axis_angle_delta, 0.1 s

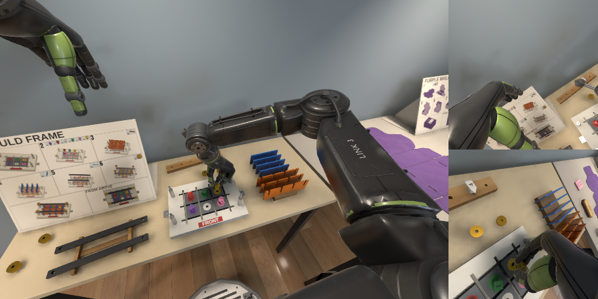R 434 -96 69, -22 25 -94, 31 -90 -31, 11, tips 15 33 124, 23 56 126, 6 63 125, -10 43 56, -22 42 51. L 443 128 424, 0 0 -100, -100 0 0, 96, tips 15 12 123, 21 -106 124, 4 -106 125, -13 -107 122, -28 -104 102. Base. Camera 102 -24 544, 70 -22 -68, -29 -96 0

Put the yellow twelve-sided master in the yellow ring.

right position: 0.1 -0.1 -0.6; rotation: 0.20 -0.97 -0.13 0.1; gripper: 0.0; thumb: -0.1 0.7 -0.2; index: 0.0 -0.1 0.0; middle: 0.0 -0.5 -0.2; ring: 0.0 -0.1 -0.1; little: 0.1 -0.1 0.0
left position: 0.0 0.0 0.0
base: 0.0 0.0 0.0
